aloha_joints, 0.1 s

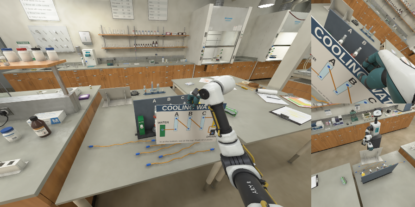R joints 42 39 113 41 -104 14, 518 -378 476, 14 0 -99, 99 3 14, 0, tips 16 43 123, 22 57 124, 6 53 125, -11 50 120, -28 56 108. Torso joints 439. Base. Head -16 30. Camera 80 -32 806, 83 -24 -51, -28 -96 0
[0.732, 0.674, 1.976, 0.714, -1.820, 0.237, 0.00, 0.016, 0.043, 0.123, 0.022, 0.057, 0.124, 0.006, 0.053, 0.125, -0.011, 0.050, 0.120, -0.028, 0.056, 0.108, 0.439, 0.000, 0.000, 0.000, -0.281, 0.529]

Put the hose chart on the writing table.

[0.734, 0.672, 1.977, 0.712, -1.822, 0.237, 0.00, 0.013, 0.068, 0.111, 0.021, 0.042, 0.117, 0.005, 0.042, 0.119, -0.011, 0.047, 0.119, -0.028, 0.056, 0.108, 0.439, -0.002, -0.017, -0.001, -0.280, 0.529]
